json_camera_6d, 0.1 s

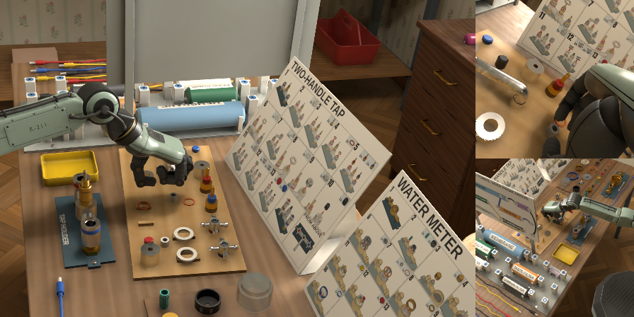R -162 58 1498, -4 82 57, 97 -11 22, 14, tips 22 33 129, 23 80 131, 8 52 90, -13 48 80. Base. Camera 929, 9 -83 -55
{"arm": {"position": [-0.162, 0.058, 1.498], "rotation": [-0.244, -0.557, 0.794, 0.969, -0.110, 0.221], "gripper": 0.014, "thumb": [0.022, 0.033, 0.129], "index": [0.023, 0.080, 0.131], "middle": [0.008, 0.052, 0.090], "ring": [-0.013, 0.048, 0.080]}, "base": [0.000, 0.000, 0.000]}

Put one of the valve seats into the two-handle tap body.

{"arm": {"position": [-0.158, 0.062, 1.499], "rotation": [-0.227, -0.558, 0.798, 0.973, -0.103, 0.205], "gripper": 0.014, "thumb": [0.022, 0.033, 0.129], "index": [0.023, 0.079, 0.131], "middle": [0.008, 0.052, 0.090], "ring": [-0.014, 0.048, 0.080]}, "base": [0.000, 0.000, 0.000]}
